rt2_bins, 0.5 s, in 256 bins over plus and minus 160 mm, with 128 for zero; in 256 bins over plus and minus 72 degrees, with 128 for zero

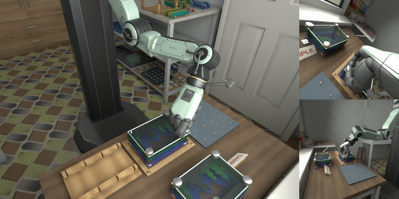R 730 -8 789, 0 0 -100, 31 -95 0, 9, tips 22 37 129, 24 75 131, 8 54 84, -13 50 74. Base. Camera 1057 -388 1304, -65 45 -61, 57 82 1

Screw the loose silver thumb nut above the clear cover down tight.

0 128 128 128 128 128 128 225 121 122 130 132 135 130 128 128 128 128 128 128 128 128 128
